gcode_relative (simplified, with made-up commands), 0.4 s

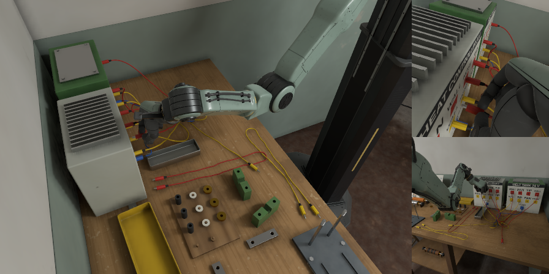R 744 189 163, 38 7 -92, 18 -98 0, 0, tips 20 43 128, 25 67 131, 8 55 76, -14 52 67. Base. Camera 647 813 827, -10 -66 -74, -99 15 -1

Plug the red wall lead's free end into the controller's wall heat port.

G91 G1 X2.8 Y2.5 Z-0.1
M100 (thumb) -1.0 -7.9 4.5
M100 (index) -1.9 6.5 5.0
M100 (middle) 0.0 0.0 -1.1
